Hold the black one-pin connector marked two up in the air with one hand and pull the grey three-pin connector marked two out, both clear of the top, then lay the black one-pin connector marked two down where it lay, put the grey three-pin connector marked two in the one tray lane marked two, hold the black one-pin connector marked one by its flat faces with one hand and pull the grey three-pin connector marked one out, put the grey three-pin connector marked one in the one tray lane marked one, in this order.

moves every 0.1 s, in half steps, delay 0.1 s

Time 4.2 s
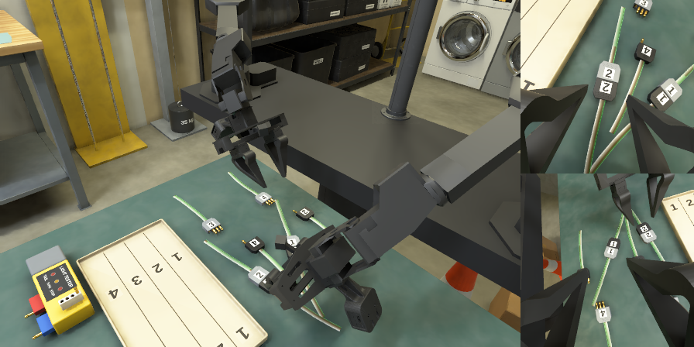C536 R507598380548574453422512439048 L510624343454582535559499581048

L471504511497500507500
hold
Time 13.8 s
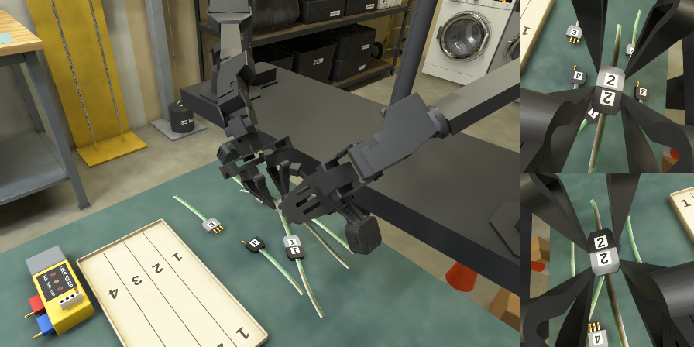C536 R509607374549573452422512439031 L518609369461582542573500568031

R352510495505520507500 L520512377492482496500
R348510498505522507500 L522512376492482496500
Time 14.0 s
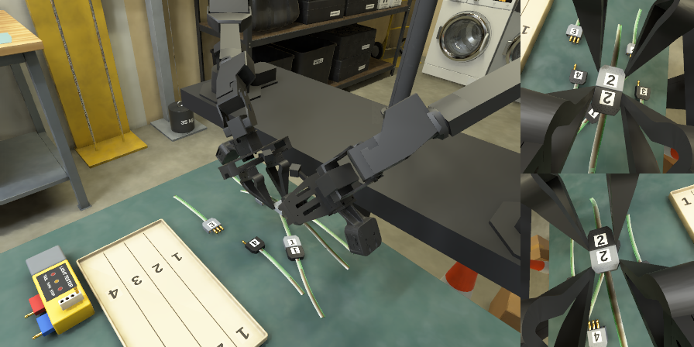C536 R509608374549573452422512439032 L518610369461582542573500569031

R375500493501520504479 L515504408494484499500
L504496475
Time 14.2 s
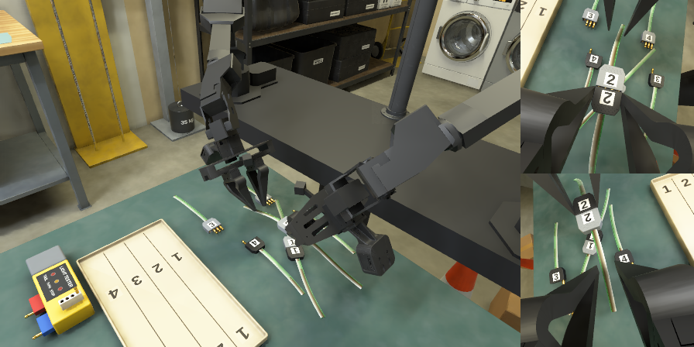C536 R494610374544576451418512445021 L520612355460584537568500573031

R507484500498498501500
hold
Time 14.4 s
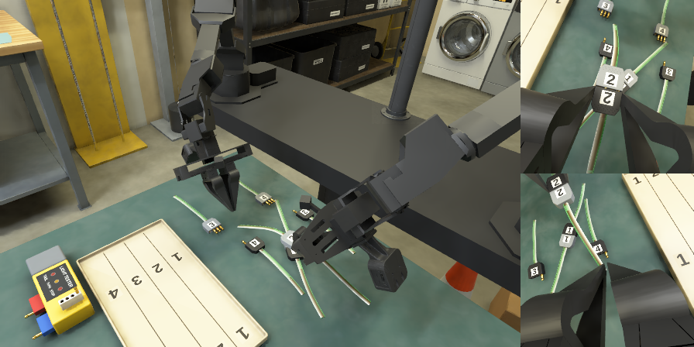C536 R487611374541576450415512448000 L521613352460584536566500575031

hold
hold
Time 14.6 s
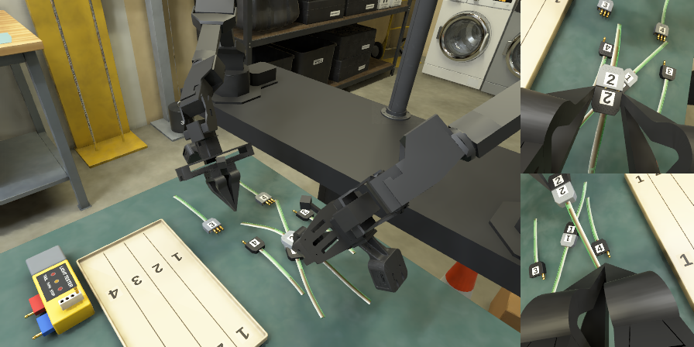C536 R488612375541577451416512448000 L521613352460584535566500575031

R518446497490498500540 L489472515500502507500
R537424503489494498540 L486464535501504509500
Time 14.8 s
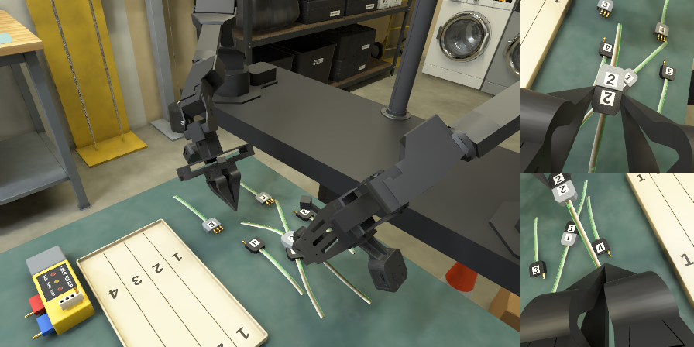C536 R488612375541577451416512447000 L521613352460584535566500575031

R564396511485488496540 L478456562503508510500
R588370516481484494517 L472448581504510512500
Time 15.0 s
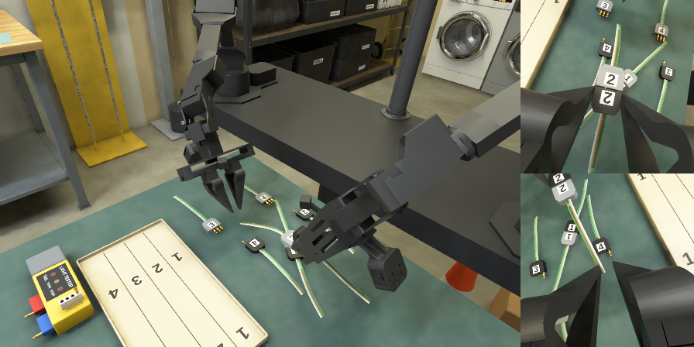C536 R489612375542577452416512447031 L521613353460584536567500575031

R594370519480484492500 L471442587505512514500
R586388517481486494500 L471440577503510515500
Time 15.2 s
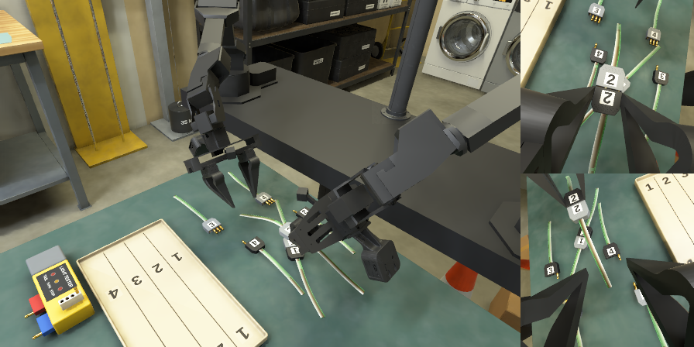C536 R494606376544575451418512444048 L520612358461584538569499573031

R565426505 L473442556503506515500
R541462493490496497500 L477446536502504513500
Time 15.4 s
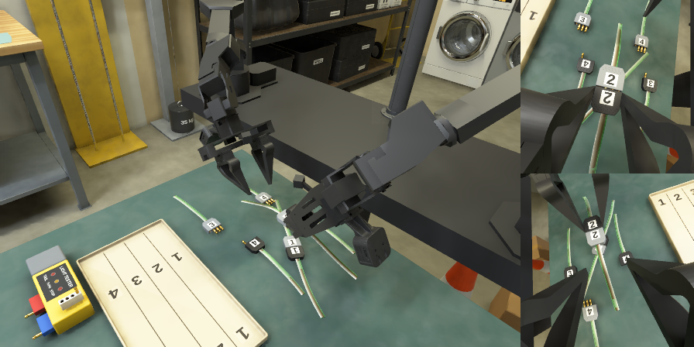C536 R501599378548573451421512440048 L519611365461583541571499570031

R521476488 L480450520
R511478487
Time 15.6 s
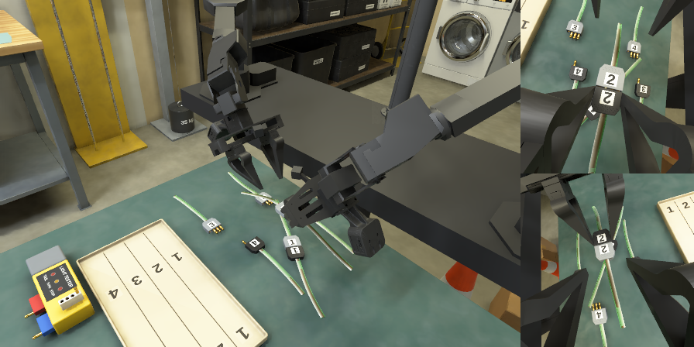C536 R505598379549572451422511439048 L519610369461582542572499569031

hold
L483456504
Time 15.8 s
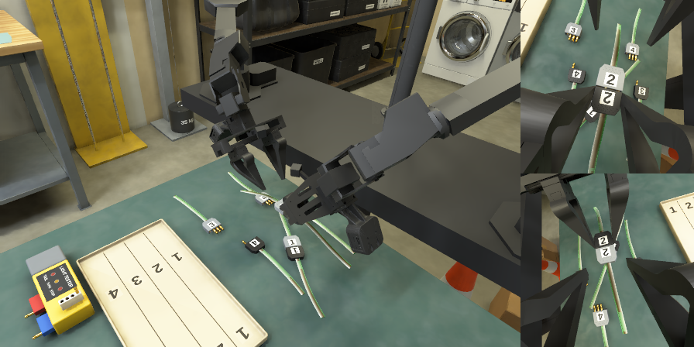C536 R506598379549572451422512439048 L518609369461582542572499569031

R505472489
hold
R506474488
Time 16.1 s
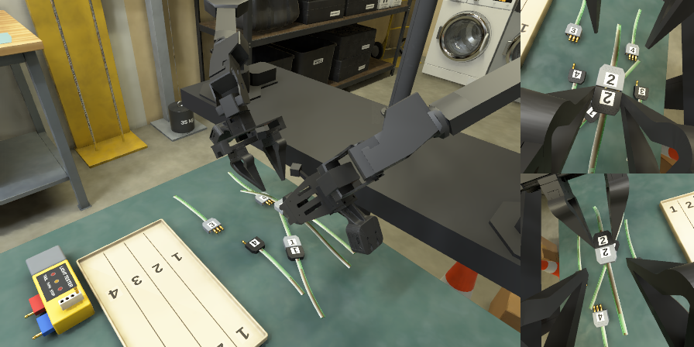C536 R506599378549572451422512439048 L518609369461582542572499569031

R512484479493502497500
R521498470492502496500
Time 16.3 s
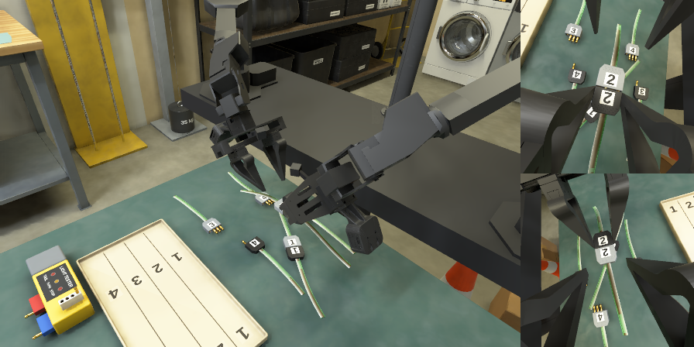C536 R506599378549572451422512439048 L518609369461582542572499569031

R529508462
R535514460
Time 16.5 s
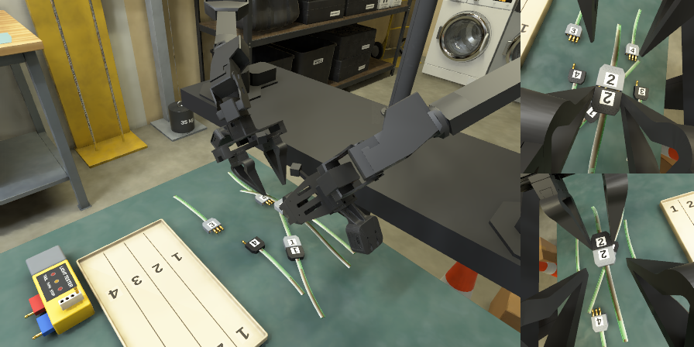C536 R507601377549572451421512439048 L518609369461582542572499569031

R532510462
R527502469
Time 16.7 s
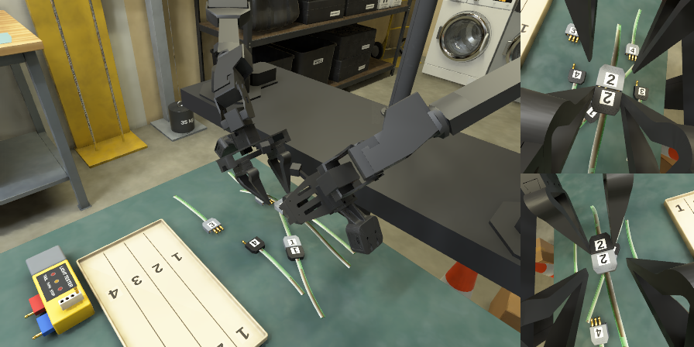C536 R509604374550571450421512439048 L518609369461582542572499569031

hold
R512478482492502499460
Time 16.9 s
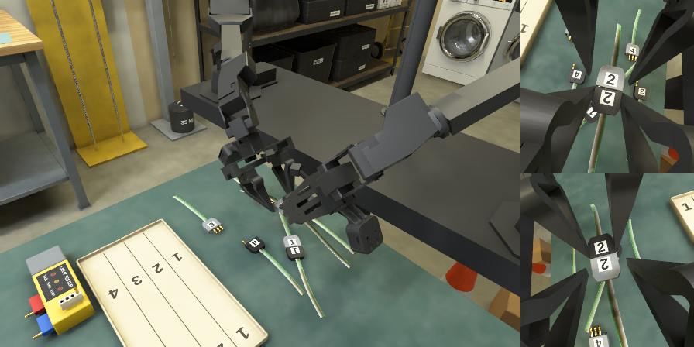C536 R511607373550571451422513439048 L518609369461582542572499569031

R507472485492502499460
R506470488492500499460
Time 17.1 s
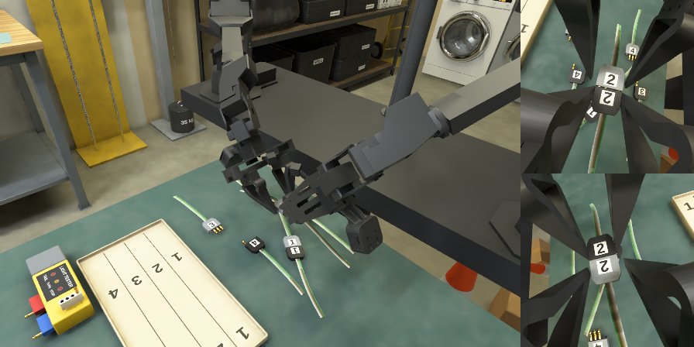C536 R511608372550571450421512439031 L518609369461582542572499569031

R506470488494500499490
R506470488494500499490
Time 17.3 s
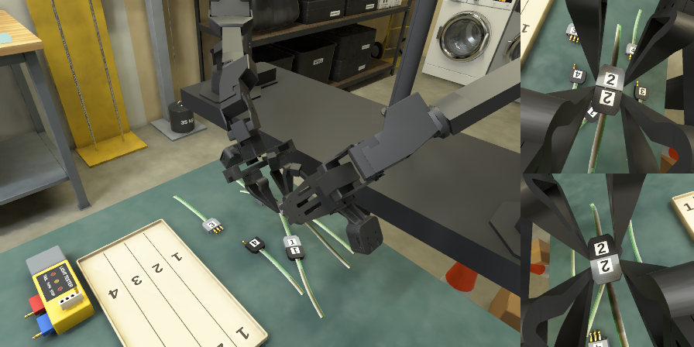C536 R511608372550571450421512439031 L518609369461582542572499569031

R506470488494500499490
hold
